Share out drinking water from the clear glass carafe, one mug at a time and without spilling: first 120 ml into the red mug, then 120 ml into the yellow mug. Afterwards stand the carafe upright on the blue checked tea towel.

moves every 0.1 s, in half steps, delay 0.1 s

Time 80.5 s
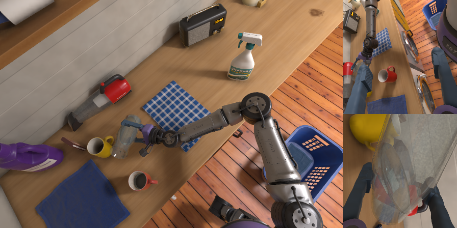C568 R429696310405523523493416554082e557658314 L475632198546560565561531427100e425662119

R421494564501504496500
R415498553501504496500
R416506538501506496500
R422512523501506496500
R446516511500504494500
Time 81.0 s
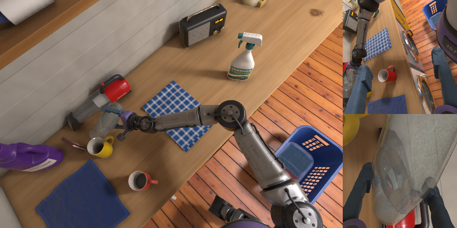C568 R406697325407526527492416554082e536657308 L475632198546560565561531427100e425662119

R473514504501504496500
R491504501
hold
R502496501
hold
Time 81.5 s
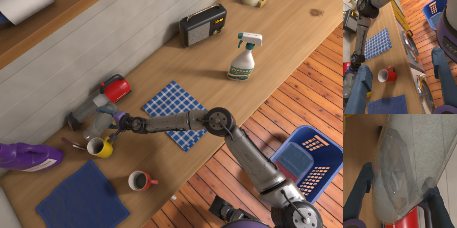C568 R400700326408528529491416554082e526658302 L475632198546560565561531427100e426662119

hold
hold
R502494501505500498500
R501490503510500497500
R501486503516500498500
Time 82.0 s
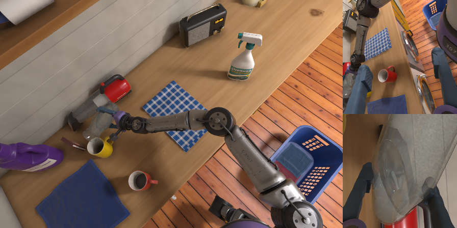C568 R400700326409528529490415552082e526658302 L475632198546560565561531427100e426662119

R501482503521500495500
R501478503523500496500
R501474503525500497500
R502476501526500495500
R500474500523500496500
